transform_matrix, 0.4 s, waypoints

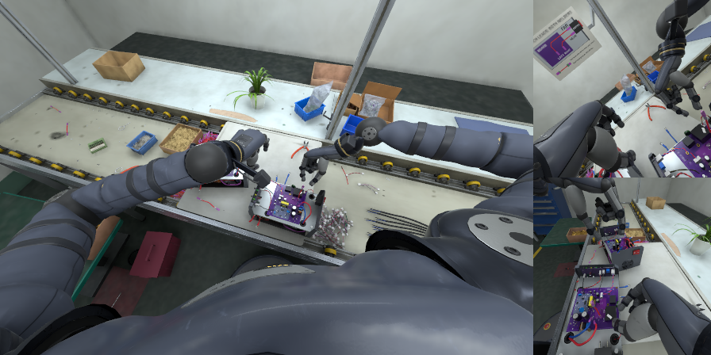R 365 -212 224, -44 32 -84, 78 59 -18, 6, tips 15 32 125, 16 61 125, 6 44 75, -10 41 66, -21 39 60. L 429 -71 310, 21 -22 -95, -72 62 -31, 28, tips 15 -16 125, 15 -75 125, 7 -44 74, -10 -40 66, -22 -39 60. Base. Head -13 60. Camera 116 -15 730, 49 -11 -86, -23 -97 0
right matrix: -0.438 0.784 -0.440 0.365 0.738 0.593 0.323 -0.212 0.514 -0.183 -0.838 0.224; gripper: 0.006; thumb: 0.015 0.032 0.125; index: 0.016 0.061 0.125; middle: 0.006 0.044 0.075; ring: -0.010 0.041 0.066; little: -0.021 0.039 0.060
left matrix: -0.658 -0.723 0.210 0.429 -0.752 0.620 -0.224 -0.071 0.031 -0.305 -0.952 0.310; gripper: 0.028; thumb: 0.015 -0.016 0.125; index: 0.015 -0.075 0.125; middle: 0.007 -0.044 0.074; ring: -0.010 -0.040 0.066; little: -0.022 -0.039 0.060
base: 0.000 0.000 0.000
head: -0.229 1.041

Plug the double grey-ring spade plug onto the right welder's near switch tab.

right matrix: -0.170 0.808 -0.564 0.369 0.836 0.421 0.352 -0.230 0.522 -0.412 -0.747 0.236; index: 0.016 0.061 0.126; middle: 0.006 0.044 0.074
left matrix: -0.537 -0.843 -0.011 0.391 -0.819 0.525 -0.230 -0.140 0.200 -0.115 -0.973 0.331; gripper: 0.010; thumb: 0.015 -0.028 0.125; index: 0.015 -0.063 0.125; middle: 0.007 -0.044 0.073; little: -0.021 -0.039 0.059
